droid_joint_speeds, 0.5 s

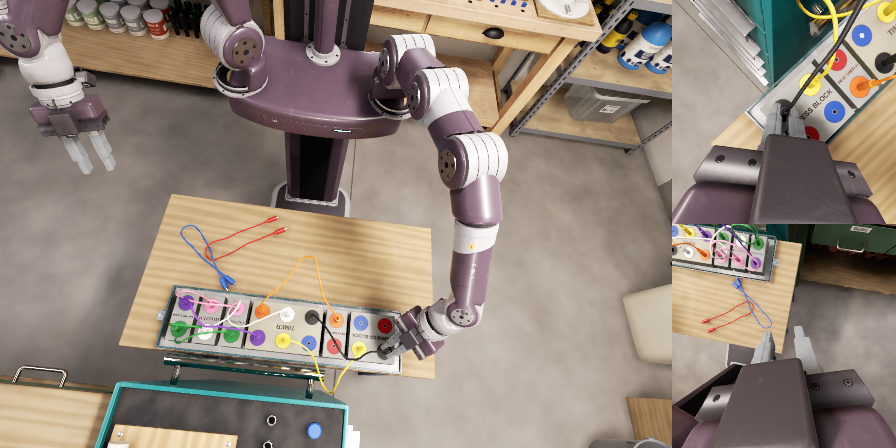R joints 49 3 22 111 40 41 -99, 364 -400 288, 42 14 -89, 33 -95 0, 30. L joints 16 71 0 67 -130 -40 71, 629 235 69, 32 -42 -85, -81 -59 -1, 11. Torso joints 809. Base. Camera 706 28 873, -42 6 -90, -8 99 11

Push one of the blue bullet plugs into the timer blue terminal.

[0.00, 0.00, 0.00, 0.00, 0.00, 0.00, 0.00, 0.68, 0.00, 0.03, 0.00, -0.02, 0.01, 0.01, -0.02, 1.00, 0.000, 0.000, 0.000, 0.000]
